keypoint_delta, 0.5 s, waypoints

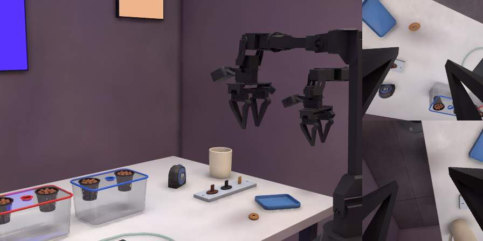R 423 282 1365, 4 100 -2, -68 1 -73, 66. L 175 188 1122, -1 100 -3, -65 -2 -76, 61. Camera 446, 0 16 99, 100 -1 0

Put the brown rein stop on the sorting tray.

R500500500500500500500500500 L439610635484501510500501508
